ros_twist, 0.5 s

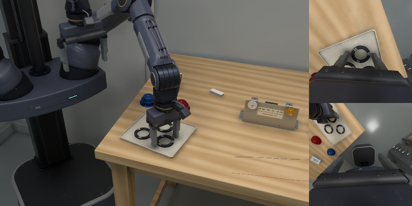R 444 37 268, 0 0 -100, 0 -100 0, 110. L 613 206 17, 0 0 -100, 0 -100 0, 73. Camera 1317 -276 705, -71 45 -54, 54 84 -2

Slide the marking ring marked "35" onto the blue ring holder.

right_twist: {linear: {x: 0.000, y: 0.000, z: 0.000}, angular: {x: 0.00, y: 0.00, z: 0.00}}
right_gripper: {position: 0.110}
left_twist: {linear: {x: -0.002, y: -0.001, z: -0.001}, angular: {x: 0.00, y: 0.01, z: 0.00}}
left_gripper: {position: 0.051}
